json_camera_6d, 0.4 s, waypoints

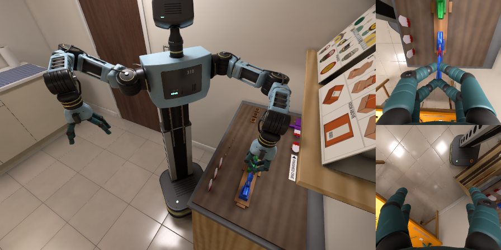R -381 32 673, 4 75 66, 93 -27 25, 112, tips 19 -66 131, 19 66 131, -19 66 131, -19 -66 131. L 263 160 671, -3 76 64, 87 33 -35, 0, tips 19 6 130, 19 -6 131, -19 -6 130, -19 4 130. Base. Camera 1725, -3 -75 -66
{"right": {"position": [-0.381, 0.032, 0.673], "rotation": [-0.367, -0.606, 0.705, 0.929, -0.268, 0.254], "gripper": 0.112, "thumb": [0.019, -0.066, 0.131], "index": [0.019, 0.066, 0.131], "middle": [-0.019, 0.066, 0.131], "ring": [-0.019, -0.066, 0.131]}, "left": {"position": [0.263, 0.160, 0.671], "rotation": [0.484, -0.553, 0.678, 0.875, 0.333, -0.352], "gripper": 0.000, "thumb": [0.019, 0.006, 0.130], "index": [0.019, -0.006, 0.131], "middle": [-0.019, -0.006, 0.130], "ring": [-0.019, 0.004, 0.130]}, "base": [0.000, 0.000, 0.000]}

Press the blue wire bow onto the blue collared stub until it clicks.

{"right": {"position": [-0.381, 0.033, 0.672], "rotation": [-0.368, -0.607, 0.705, 0.929, -0.269, 0.253], "gripper": 0.112, "thumb": [0.019, -0.066, 0.131], "index": [0.019, 0.066, 0.131], "middle": [-0.019, 0.066, 0.131], "ring": [-0.019, -0.066, 0.131]}, "left": {"position": [0.263, 0.138, 0.652], "rotation": [0.483, -0.552, 0.679, 0.875, 0.333, -0.351], "gripper": 0.005, "thumb": [0.019, 0.011, 0.130], "index": [0.019, -0.012, 0.131], "middle": [-0.019, -0.011, 0.130], "ring": [-0.019, 0.009, 0.130]}, "base": [0.000, 0.000, 0.000]}
